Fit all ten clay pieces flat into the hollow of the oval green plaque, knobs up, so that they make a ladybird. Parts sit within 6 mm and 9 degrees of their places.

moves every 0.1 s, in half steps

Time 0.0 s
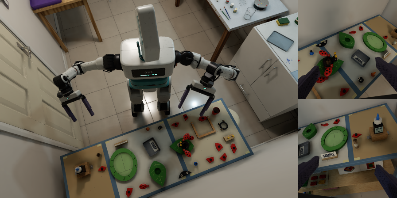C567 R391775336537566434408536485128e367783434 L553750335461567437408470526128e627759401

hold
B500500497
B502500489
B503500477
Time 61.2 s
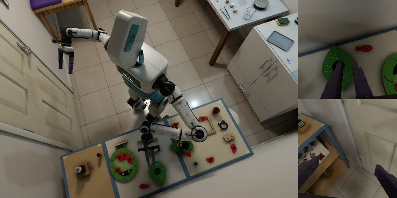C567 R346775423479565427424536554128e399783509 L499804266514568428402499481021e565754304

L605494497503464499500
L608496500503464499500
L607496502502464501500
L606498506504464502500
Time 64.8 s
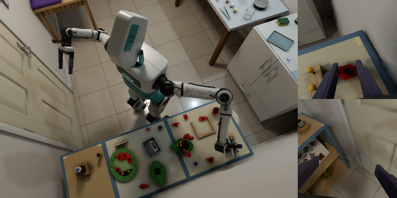C567 R346775423479565427424536554128e399783509 L642827294564577508513500401040e598733351

hold
L499500502
L499500502500500500460
L500500500
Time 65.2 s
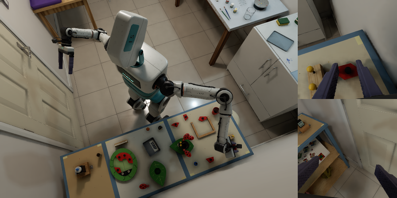C567 R346775423479565427424536554128e399783509 L641827294564577508512500401040e598733351

hold
hold
hold
hold
L500498500
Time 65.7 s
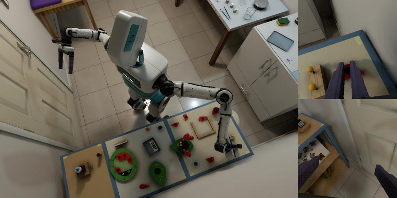C567 R346775423479566427424536554128e399783509 L642827294564577508512500401012e598733351

L498482499500502500500
L495464497500504500500
L480448491500512500500
L460440481500520500500
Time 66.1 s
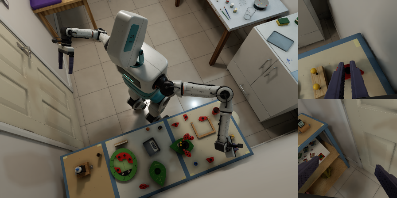C567 R346775423479566427424536554128e399783509 L639820293564577505508500400012e598730355

L439442471500528500500
L422450463500534500500e499484517
L417460461501534498500e499490511
L415468460500534500500e499496502
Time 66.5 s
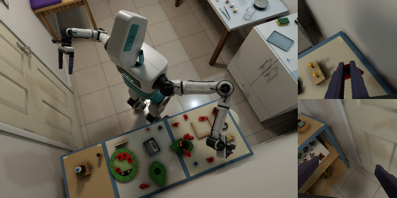C567 R346775423479566427424536554128e399783509 L623808286564577489484500401012e598725359

L414474462500536500500
L414476462500536500500
L412476461500536500500
L411478463501536503500e497502488
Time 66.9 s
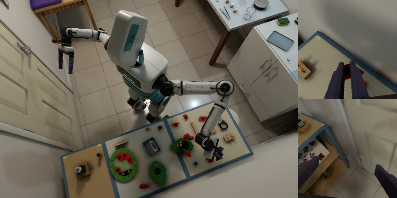C567 R346775423479566427424536554128e400783509 L604802277559576472457500410012e597723358

L410482466501534503500e500508487
L407482467500534500500e499508479
L404484468500536500500e497508474
L401488471500536500500e498510472
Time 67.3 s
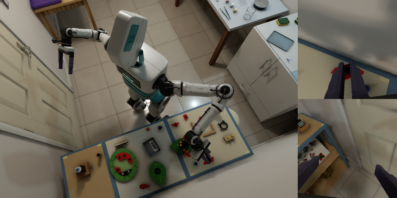C567 R346775423479566427424536554128e399783509 L583798269549577458434501425012e597725353

L397490475499534502500e494510466
L393492478499534502500e489516457
L392496480500534500500e486520449
L393498483500530500500e484522444
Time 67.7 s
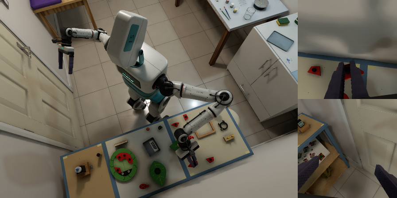C567 R346775423479566427424536554128e399783509 L559796264536577447417500445012e595729343

L394500485500528500500e480526440
L394500485500526500500e475532435
L394502485499520502500
L396502486499510502500
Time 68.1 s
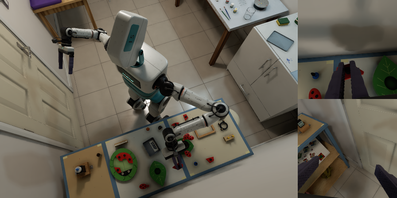C567 R346775423479566427424536554128e399783509 L535796261525577441408500461012e588736328

L398502487500502500500
L399504490500496500500
L399508494500492500500
L399510499500490500500
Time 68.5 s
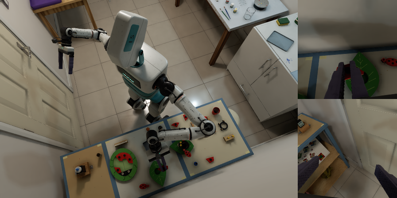C567 R346775423479566427424536554128e399783509 L513797259526577442409500459012e570750307

L398512501500490500500e385550439
L399518503499490502500e388520452
L399522508499490502500e391488460
L400520510500490500500e389478468
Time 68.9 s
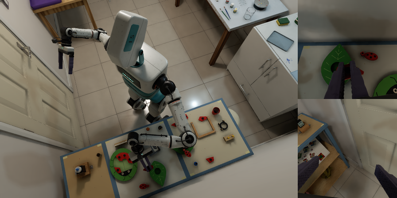C567 R346775423479566427424536554128e399783509 L490801260531577444413500452012e544755296

L401522513500490500500e389484478
L402528516499488502500e392490489
L404530516501490503500e393486498
L404530516501490503500e391476506
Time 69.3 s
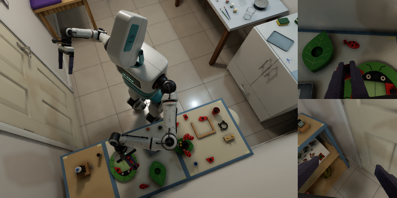C567 R346775423479566427424536554128e399783509 L468806263537577447417501444012e519752293

L404530516499492502500e391472515
L406532517500494500500e393476525
L418532514502496501500e407494529
L433532510501498503500
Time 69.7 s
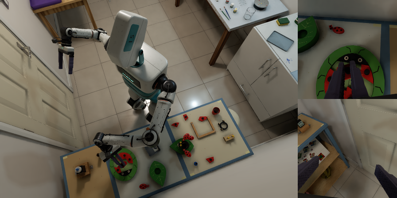C567 R346775423479566427424536554128e400783509 L448813266540576449421501439012e495748298

L459534507
L479530501
L493518501
L497506501
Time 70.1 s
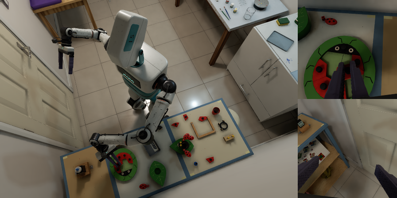C567 R346775423479566427424536554128e400783509 L442819267539577450421500439012e489751301

hold
hold
L502508501
L502514501
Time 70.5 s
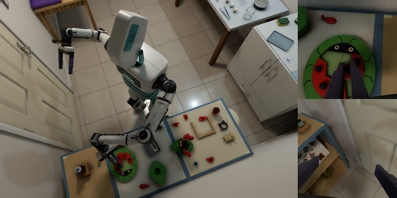C567 R346775423479565427424536554128e400783509 L442820267539577450421500439012e489752301

L503514499
L500510500
L500510500
L500510500
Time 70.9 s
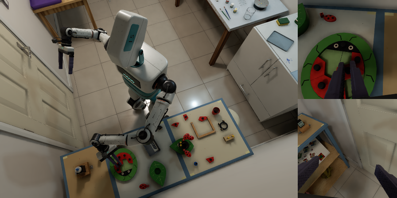C567 R346775423479565427424536554128e400783509 L442823267539577450421500439012e489753301

L500508500
L498504499
L498504499
L500504500
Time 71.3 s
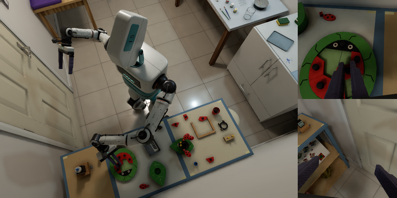C567 R346775423479565427424536554128e400783509 L442824267539577449421500439012e488754301

hold
hold
L500504500500500500510
L500504500500500500508
hold
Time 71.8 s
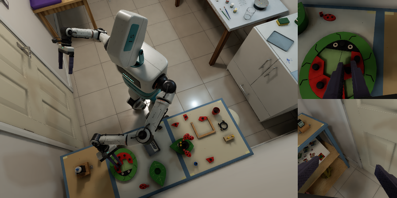C567 R346775423479565427424536554128e400783509 L442824267539577449421500439022e488754301

hold
L501490498
L500474500
L513458502502502501500
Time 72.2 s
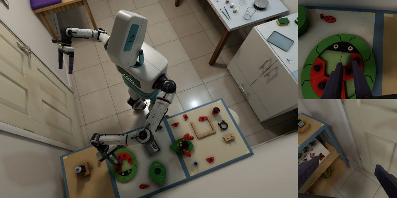C567 R346775423479566427424536554128e400783509 L442820267539577449421500439020e489753301

L534448503502504501500
L555448506503506504500e566456469
L574450508505506503500e590454469
L588452511505506503500e603466474
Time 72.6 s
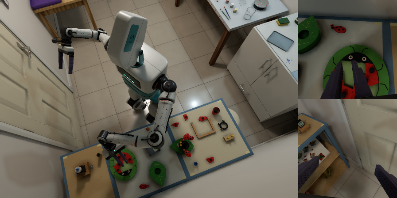C567 R346775423479565427424536554128e399784509 L456809268534579449418499443020e503745295

L593456509505506503500e606472481
L595462509506506501500
L594464511506508501500
L597468510505508503500
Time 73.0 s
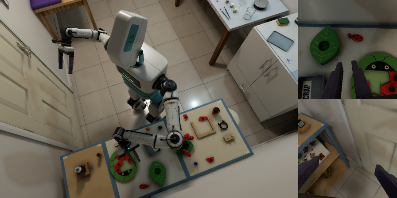C567 R346775423479565427424536554128e399784509 L477800271529582450414499449020e528740293

L599474511507506503500
L599478511508506502500
L600482509506506501500
L601488510506506501500
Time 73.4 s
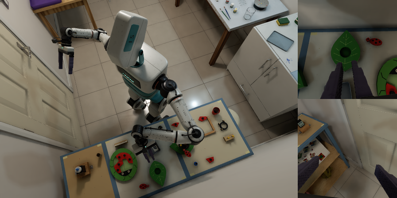C567 R346775423479565427424536554128e399783509 L499796273524585453411500454020e554740299

L601492510506508501500
L601494510505508503500
L600498512504506502500
L600500512504506500500
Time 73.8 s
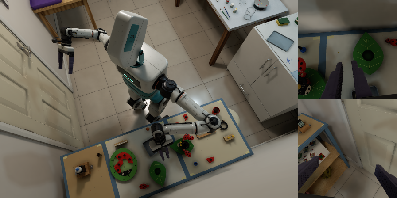C567 R346775423479565427424536554128e399784509 L521795276520587455409499459020e579745316

L601504510506508501500e582536607
L601506510506508501500e571540613
L602510513506508501500e557536618
L601514510506506501500e545532616
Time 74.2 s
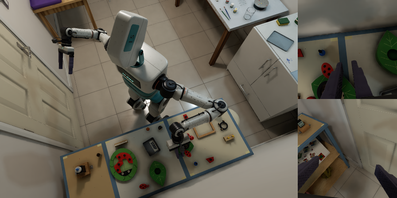C567 R346775423479565427424536554128e399784509 L544797278515590458406500465020e595753341

L601518510506506501500e531528612
L600522512506508501500e518526603
L599526511506508501500
L597528510504508500500
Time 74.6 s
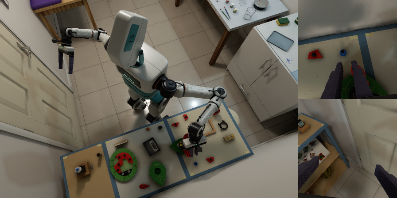C567 R346775423479565427424536554128e399783509 L566802281511592462404499471020e600759364

L597532510504508500500e499512572
L597534510506508501500e496512556
L597536510506508501500e495508544
L585532511504506500500e495504533
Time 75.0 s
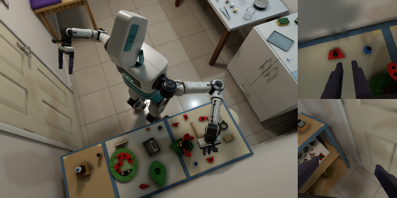C567 R346775423479565427424536554128e399783509 L588810283508594465403499476020e599761378

L566524509503506499500e496504518
L542516504503504499500
L519508502
hold
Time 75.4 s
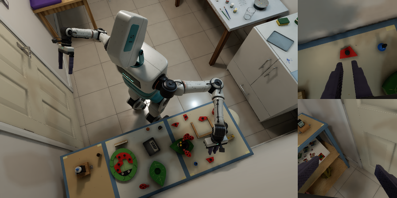C567 R346775423479565427424536554128e399783509 L595813284507594467402499479020e599761381

hold
hold
L501506478500494500535
L506516459500488500500
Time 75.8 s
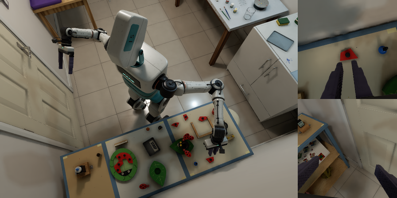C567 R346775423479565427424536554128e399783509 L596814281508594467403500476020e599761379

L508532451500482500500
L508546455500480500500e500512453
L505546471500484500500e497518470
L502540490498490499500
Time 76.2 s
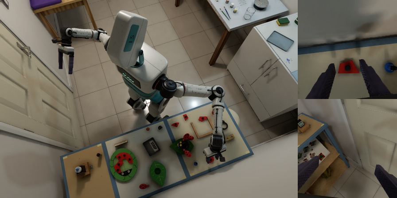C567 R346775423479566427424536554128e399783509 L597823274512594469407500464055e599763369

L501528498498494499500
L502520501
L500510500
hold
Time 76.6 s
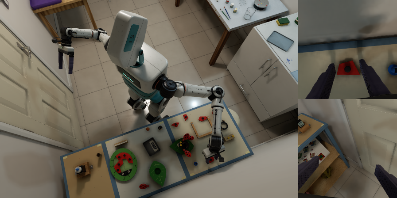C567 R346775423479565427424536554128e399783509 L597827273513594468408500462055e599764369

hold
L500500500
L500500500500500500460
L500500500500500500460
L500500500500500500460
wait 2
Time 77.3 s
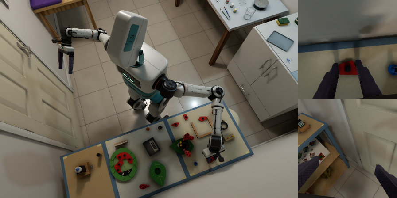C567 R346775423479566427424536554128e399783509 L597827273513594468408500462028e599764369

L500500500500500500461
hold
hold
hold
hold
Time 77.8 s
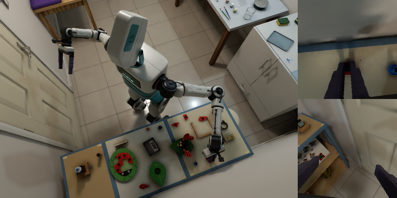C567 R346775423479566427424536554128e399783509 L597827273513594468408500462013e599764369

L500496500
L500482500
L497462501500496500500
L488440501500486500500e502488486
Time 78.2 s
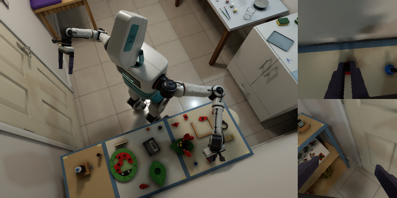C567 R346775423479565427424536554128e399783509 L597821274514594469409500459013e599763369

L478424499500478500500e502486477
L457420497500474500500e501482461
L438422500503470499500e500478445
L421436498503470499500e496482434
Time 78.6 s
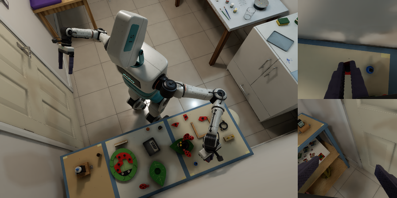C567 R346775423479565427424536554128e399783509 L586804273521594472419500441013e600759361

L409452497500470500500e492472428
L402468498500470500500e489450424
L396482500502470501500e482444416
L393492498501470503500e468464408
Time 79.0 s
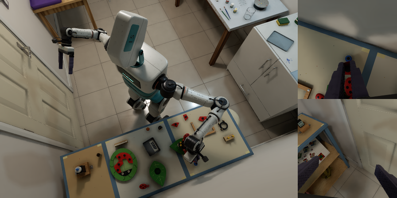C567 R346776423479566427424536554128e399784509 L563797273527594478435501424013e597750344

L393498498501468503500e458482405
L393500498499468502500e446486404
L394500499499470502500
L394500499499470502500
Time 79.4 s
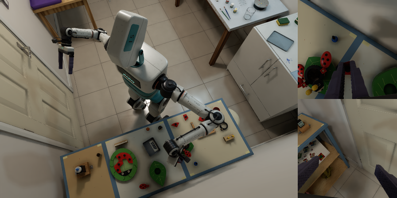C567 R346775423479566427424536554128e400783509 L540797272531594484454500411013e585746322

L393502498502468501500
L393502498502468501500
L393500498499470502500
L393500498497470501500
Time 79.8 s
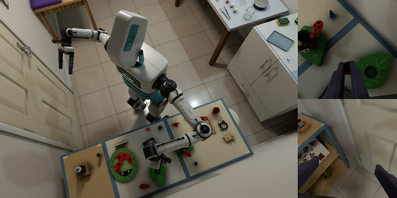C567 R346775423479566427424536554128e400783509 L515797272534594493477500403013e566743305

L393500498499470502500e404486450
L393502498500470500500e402478460
L393504498499470502500e397466469
L392506500499470502500e397460480
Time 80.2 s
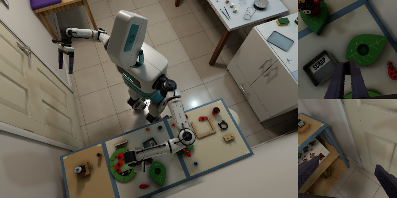C567 R346775423479566427424536554128e400783509 L491798272535594501501501400013e542738295

L393508498499470502500e391460488
L393516496499470502500e390480494
L395528497499470502500
L405548499499470502500
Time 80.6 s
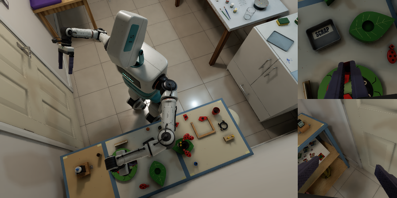C567 R346775423479566427424536554128e399783509 L468802271534594509525501403013e517733293

L416562500499470502500
L432564499497474501500
L450562498497480501500
L473554501499486502500
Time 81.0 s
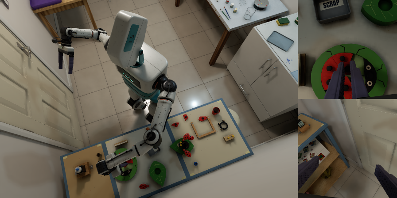C567 R346775423479566427424536554128e399783509 L454816271532594515542500409013e500742296

L489540499499492502500
L496522498500496500500
hold
hold
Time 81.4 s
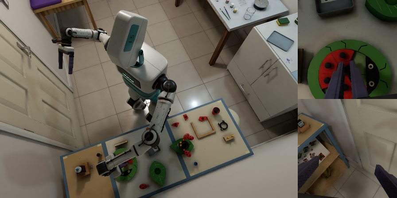C567 R346775423479566427424536554128e399783509 L453820271531594516545500411013e497745297

hold
hold
hold
L503508499
L503514499
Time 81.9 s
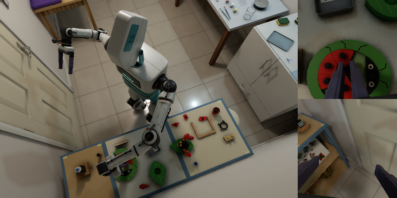C567 R346775423479565427424536554128e399783509 L454821271531594515545500411013e497746297

L501514498
L500512500
L500510500
L500510500
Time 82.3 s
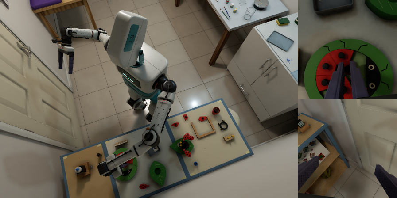C567 R346775423479565427424536554128e399783509 L454824271531594515545500411013e497747297

L497508507
L494504513e500494500
L495504511
hold
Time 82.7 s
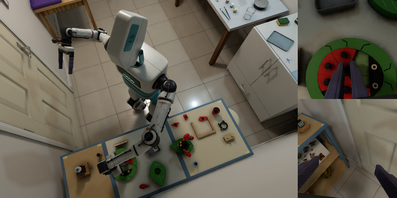C567 R346775423479565427424536554128e399783509 L453824272531594515545499411013e497747297

hold
L499506502502500501510
L499506502502500501508
hold
hold
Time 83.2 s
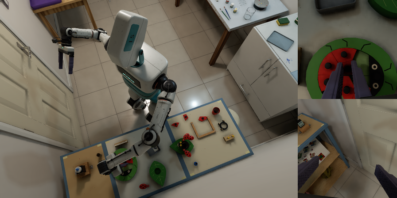C567 R346775423479565427424536554128e400783509 L453825272531594516545500411023e497747297

L500498500500500500500
L500482500
L502466501500502500500
L510460498501510498500
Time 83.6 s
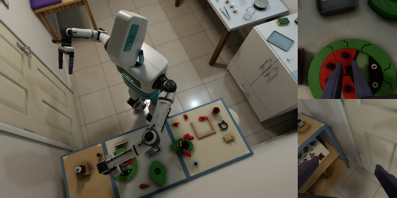C567 R346775423479566427424536554128e399783509 L453821272531594515544500410021e498745297

L522462495503520495500
L534462494504528491500
L544464492502532490500
L549464490502534490500
